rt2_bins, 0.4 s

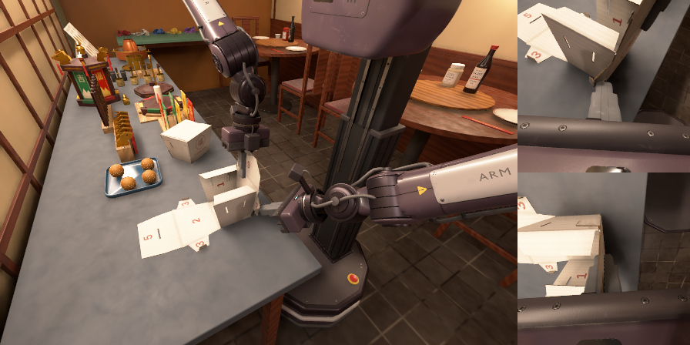R 338 -10 859, 14 17 -98, -99 3 -14, 1. L 335 98 817, 39 -72 -57, -88 -48 0, 0. Base. Camera 544 431 1237, -39 -69 -61, -88 48 2

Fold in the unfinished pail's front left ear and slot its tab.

0 128 128 128 128 128 128 255 147 123 131 128 128 128 253 128 128 128
